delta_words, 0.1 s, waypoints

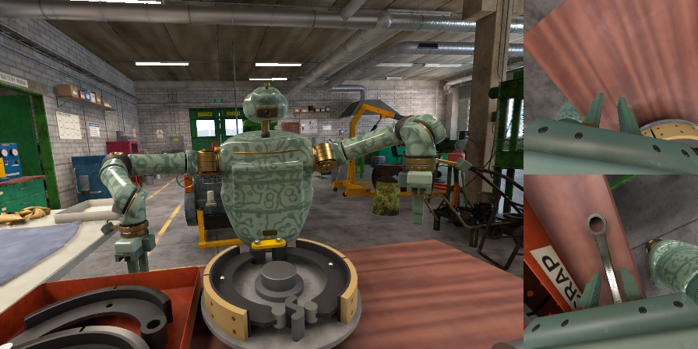R -341 345 598, 0 100 0, 0 0 100, 34. L 385 206 584, 0 100 1, -56 1 -83, 26. Base. Camera 358, -1 14 99, 100 4 0

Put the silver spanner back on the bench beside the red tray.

R up 70 tipaway 0 open 1 L left 1 away 1 B500500500
